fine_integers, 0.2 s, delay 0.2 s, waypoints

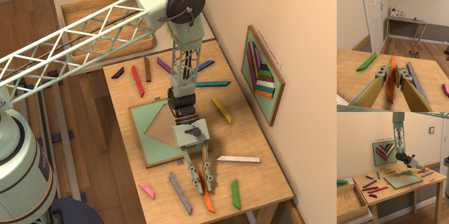R 659 -180 835, -2 -82 -57, -100 3 0, 20. Camera 363 -850 2343, 15 56 -82, 95 -30 -3
65934,-17957,83497,16159,-16665,8435,1951

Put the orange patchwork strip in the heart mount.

65806,-17585,85057,16259,-16710,8364,0
